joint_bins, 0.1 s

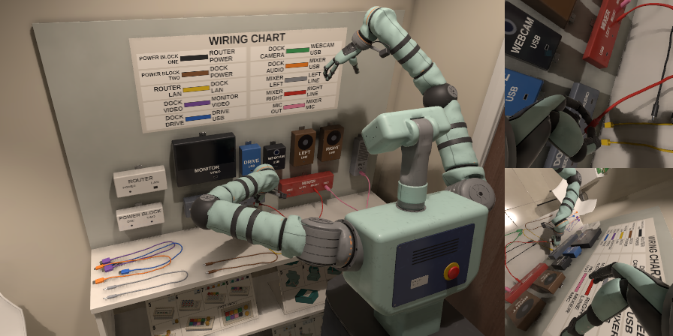R joints 142 43 -69 49 145 -117 -1, 534 -81 606, 44 -29 -85, 27 94 -19, 81, tips 13 -10 103, 18 89 104, 3 90 105. L joints 79 68 -69 112 73 -78 66, 564 209 135, 10 25 -96, -93 38 0, 0, tips 15 -31 90, 18 -47 92, 6 -38 52. Torso joints 201. Base. Camera -502 631 921, 82 -31 -48, -35 -93 1

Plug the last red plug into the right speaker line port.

128 128 128 128 128 128 128 255 128 128 128 128 128 128 128 128 128 132 130 130 130 135 126 124 0 128 128 128 128 128 128 128 128 128 128 128 128 128
